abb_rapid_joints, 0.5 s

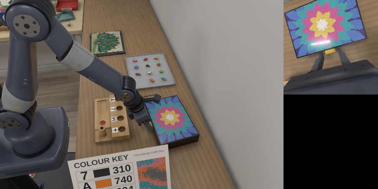R joints 3 33 105 9 23 -16, 514 -12 50, 34 4 -94, 10 -99 -1, 48. Torso joints 429. Base. Camera 411 -554 758, 11 70 -70, 98 -17 -2
MoveAbsJ [3.3,32.6,104.6,8.8,23.0,-16.5], vmax, fine, tool0;
g_MoveTo 47.6;
Set_torso [428.8];
Set_base [0.0,0.0,0.0];

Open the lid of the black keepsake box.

MoveAbsJ [3.1,33.9,104.3,9.0,22.0,-16.6], vmax, fine, tool0;
g_MoveTo 33.6;
Set_base [0.0,0.1,0.0];
